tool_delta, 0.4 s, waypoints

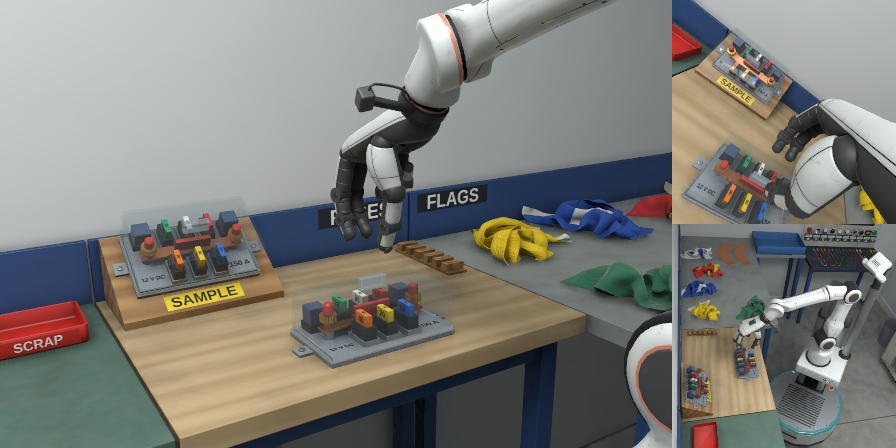R 45 256 914, -2 100 3, -50 -4 86, 46, tips 22 31 177, 38 99 178, 8 99 178, -14 57 87, -31 55 79. Base. Camera 415, 0 26 97, 100 2 0

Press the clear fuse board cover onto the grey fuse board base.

R500502446502500500514t500494500i496509500m500509499r500499506l500500505 B500500500
